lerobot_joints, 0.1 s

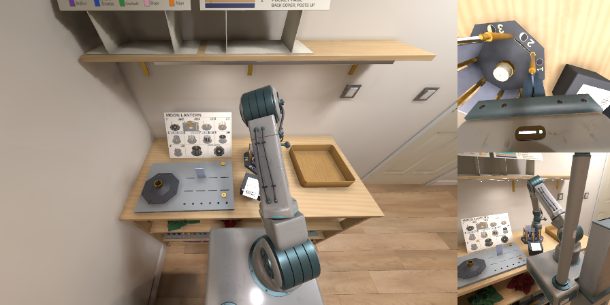R joints -15 48 -32 106 40 38 49, 556 -74 101, 0 0 -100, -100 -1 0, 2. Torso joints 603. Base. Head -1 49. Camera 1 149 812, 66 -1 -75, -1 -100 0
{"j1.pos": -15.2, "j2.pos": 48.1, "j3.pos": -31.7, "j4.pos": 105.6, "j5.pos": 39.8, "j6.pos": 37.9, "j7.pos": 49.0, "grip.pos": 2, "t1.pos": 602.8, "forward.pos": 0.0, "left.pos": 0.0, "turn_left.pos": 0.0, "pan.pos": -0.6, "tilt.pos": 48.7}

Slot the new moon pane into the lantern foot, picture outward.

{"j1.pos": -15.2, "j2.pos": 48.0, "j3.pos": -31.7, "j4.pos": 105.7, "j5.pos": 39.8, "j6.pos": 37.8, "j7.pos": 49.0, "grip.pos": 15, "t1.pos": 602.7, "forward.pos": 0.0, "left.pos": 0.1, "turn_left.pos": 0.0, "pan.pos": -0.6, "tilt.pos": 48.6}
